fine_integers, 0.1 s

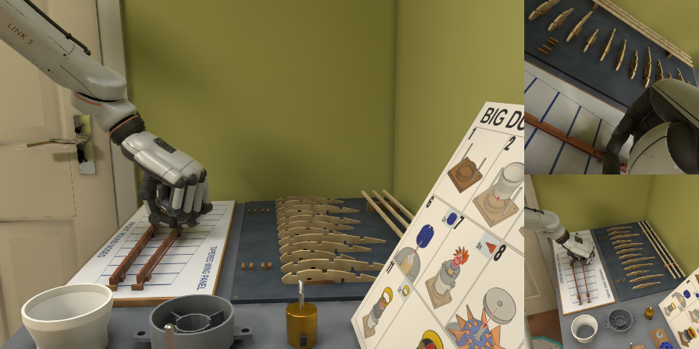R 502 239 18, -6 6 -100, 95 -29 -7, 0, tips 24 56 155, 26 75 157, 10 63 92, -14 60 82, -31 58 74. Base. Camera 535 -631 288, 15 97 -19, 99 -16 -3
50184,23930,1760,-24629,-18162,153,0,2443,5568,15487,2635,7516,15702,954,6328,9185,-1379,5986,8196,-3078,5828,7386,0,0,0

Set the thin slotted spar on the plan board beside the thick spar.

50196,23888,1283,-24636,-18165,142,0,2527,5923,15329,2755,7157,15492,950,6338,9187,-1391,6008,8184,-3033,5829,7370,6,2,0
